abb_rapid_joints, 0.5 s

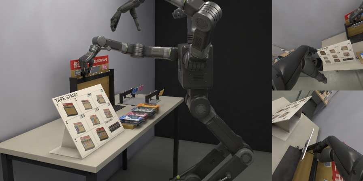R joints 95 15 -75 55 87 -67 -21, 653 -37 301, 14 -9 -99, 53 85 -1, 0, tips 15 43 123, 23 50 125, 6 49 124, -10 43 56, -22 42 51. L joints 7 127 32 94 121 -83 22, 371 365 567, 0 0 -100, -100 0 0, 96, tips 15 12 123, 21 -106 124, 4 -106 125, -13 -107 122, -28 -104 102. Torso joints 288. Base. Camera 264 1736 542, 5 -98 -19, -100 -4 -1
T_ROB_R: MoveAbsJ [95.4,15.1,-75.0,55.5,86.8,-66.8,-21.5], vmax, fine, tool0;
T_ROB_R: g_MoveTo 0.0;
T_ROB_R: Set_thumb [15.1,42.9,123.2];
T_ROB_R: Set_index [23.1,49.5,125.2];
T_ROB_R: Set_middle [6.4,49.3,124.3];
T_ROB_R: Set_ring [-10.5,43.3,55.6];
T_ROB_R: Set_little [-22.0,41.5,51.0];
T_ROB_L: MoveAbsJ [7.5,127.4,32.5,93.5,121.0,-83.3,22.2], vmax, fine, tool0;
T_ROB_L: g_MoveTo 96.0;
T_ROB_L: Set_thumb [15.0,12.0,123.1];
T_ROB_L: Set_index [21.1,-105.6,124.2];
T_ROB_L: Set_middle [4.0,-106.2,125.3];
T_ROB_L: Set_ring [-12.6,-106.9,121.5];
T_ROB_L: Set_little [-28.2,-104.4,102.2];
Set_torso [287.9];
Set_base [0.0,0.0,0.0];

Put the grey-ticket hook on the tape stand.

T_ROB_R: MoveAbsJ [94.7,15.1,-74.8,54.5,86.8,-66.2,-23.6], vmax, fine, tool0;
T_ROB_R: Set_thumb [16.6,53.7,119.1];
T_ROB_R: Set_index [21.3,42.6,122.4];
T_ROB_R: Set_middle [5.7,44.8,122.0];
T_ROB_R: Set_ring [-10.2,43.0,55.6];
T_ROB_R: Set_little [-21.4,41.1,51.3];
Set_base [-0.2,-0.1,0.0];
